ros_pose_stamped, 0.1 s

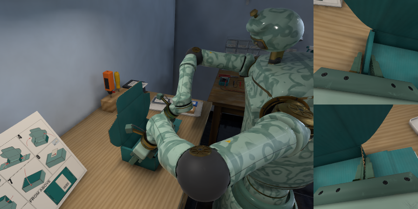R 556 21 38, 67 -9 -74, -13 -99 0, 2. L 560 241 27, 52 -3 -85, -13 -99 -4, 23. Base. Camera 310 728 576, 26 -83 -49, -95 -30 -1
right_pose: {position: {x: 0.5563, y: 0.0208, z: 0.0381}, orientation: {x: 0.930, y: -0.060, z: 0.362, w: 0.024}}
right_gripper: {position: 0.0020}
left_pose: {position: {x: 0.5596, y: 0.2411, z: 0.0271}, orientation: {x: -0.960, y: 0.068, z: -0.272, w: 0.001}}
left_gripper: {position: 0.0226}
base: {forward: 0.0000, left: 0.0000, turn_left: 0.000}

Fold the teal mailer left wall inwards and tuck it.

right_pose: {position: {x: 0.5580, y: 0.0213, z: 0.0314}, orientation: {x: 0.925, y: -0.058, z: 0.374, w: 0.025}}
right_gripper: {position: 0.0000}
left_pose: {position: {x: 0.5618, y: 0.2442, z: 0.0159}, orientation: {x: -0.956, y: 0.074, z: -0.284, w: 0.021}}
